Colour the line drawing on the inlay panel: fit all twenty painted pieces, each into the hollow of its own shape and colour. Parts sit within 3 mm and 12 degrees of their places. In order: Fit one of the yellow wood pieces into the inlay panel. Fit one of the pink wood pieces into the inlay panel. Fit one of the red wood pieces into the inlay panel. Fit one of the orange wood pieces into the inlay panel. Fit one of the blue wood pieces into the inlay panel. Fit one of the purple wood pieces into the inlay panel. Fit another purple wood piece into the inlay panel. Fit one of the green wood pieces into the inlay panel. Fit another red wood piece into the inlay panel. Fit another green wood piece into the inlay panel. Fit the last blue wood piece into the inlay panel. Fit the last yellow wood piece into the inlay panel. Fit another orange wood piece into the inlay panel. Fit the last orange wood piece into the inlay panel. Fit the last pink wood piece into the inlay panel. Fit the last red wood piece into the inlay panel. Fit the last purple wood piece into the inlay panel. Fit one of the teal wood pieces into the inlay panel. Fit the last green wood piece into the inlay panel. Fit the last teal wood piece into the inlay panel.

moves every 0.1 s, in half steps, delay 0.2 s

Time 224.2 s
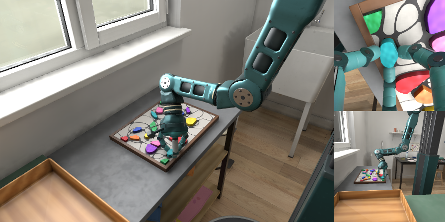C535 R508656417500600499490501599026t500478652i518511652m482510652e557582396

Ri496495498
Ri496495498
R498502501i496495498
R498500501i496495498
Ri496495498
R496504501i496495498
Ri496495498
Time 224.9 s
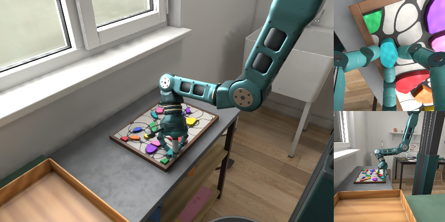C535 R508656417500600499490501599027t500477652i518511652m482510652e557582396

Ri496495498
Ri496495498
R497506502i496495498
Ri496495498
Ri496495498
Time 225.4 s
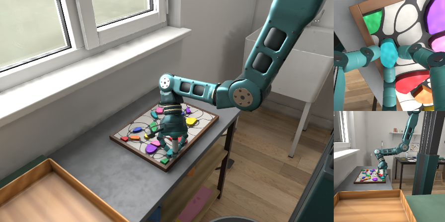C535 R508656417500600499490501599027t500478652i518511652m482510652e557582396

Ri496495498
Ri496495498
Ri497497499m501499500
Rt500501500i499499500m500499500
Rt500499500i501500500m499500500
Rt500498500m499501500
